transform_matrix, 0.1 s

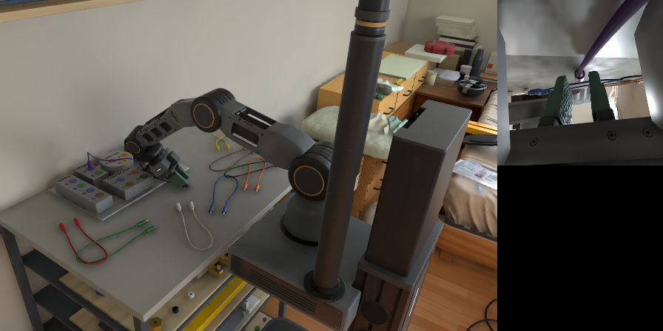R 545 -36 27, -58 -35 -73, 51 -86 1, 24. Base. Camera -283 806 772, 48 -72 -50, -82 -58 4
matrix: 0.630 0.514 -0.582 0.545 0.373 -0.858 -0.354 -0.036 -0.681 0.006 -0.732 0.027; gripper: 0.024
base: 0.000 0.000 0.000

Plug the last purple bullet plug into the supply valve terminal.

matrix: 0.630 0.515 -0.581 0.544 0.373 -0.857 -0.354 -0.038 -0.681 0.006 -0.733 0.021
